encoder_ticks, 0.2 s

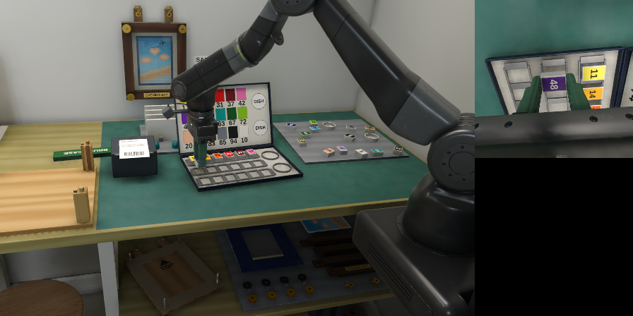R joints -47 61 64 0 55 -49, 529 409 846, 0 0 -100, 99 11 0, 33. Torso joints 487. Base. Camera -512 598 1382, 86 -25 -45, -25 -97 5
1513,2742,2780,2051,2669,1487,33,487,0,0,2048

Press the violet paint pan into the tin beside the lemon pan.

1514,2744,2779,2051,2668,1487,0,487,0,0,2048
